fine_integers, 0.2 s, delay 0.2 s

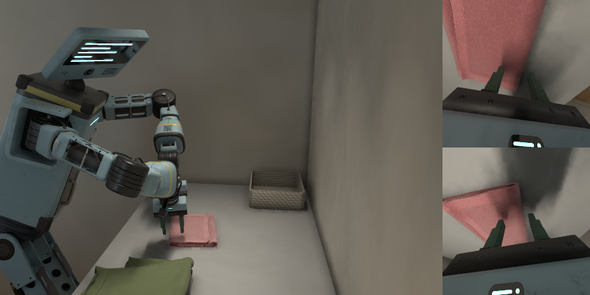R 427 -99 41, 11 31 -95, -99 1 -11, 50. L 428 75 41, 11 9 -99, -99 2 -11, 50. Base. Camera 463 -1852 682, 7 98 -20, 100 -6 3
42696,-9909,4080,-20160,19965,2028,5000,42764,7511,4053,-21069,21398,-237,4965,0,0,0

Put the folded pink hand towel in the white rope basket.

42767,-9893,2117,-20156,19957,2011,5000,42741,7600,2025,-21043,21367,-133,4965,-6,13,0
